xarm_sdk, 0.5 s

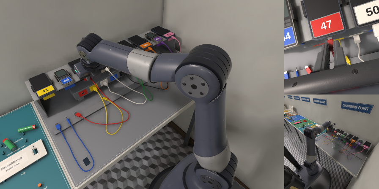R 621 124 135, 52 -2 -85, -4 -100 0, 11. Base. Camera 59 309 597, 52 -44 -73, -66 -75 -2
arm.set_servo_cartesian([621.4, 124.4, 135.0, 179.9, -31.4, -2.0])
arm.set_gripper_position(84)
base.move(0.0, 0.0, 0.0)

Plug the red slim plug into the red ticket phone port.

arm.set_servo_cartesian([627.8, 124.1, 134.0, 180.0, -31.8, -2.0])
arm.set_gripper_position(0)
base.move(-0.4, 0.0, 0.0)
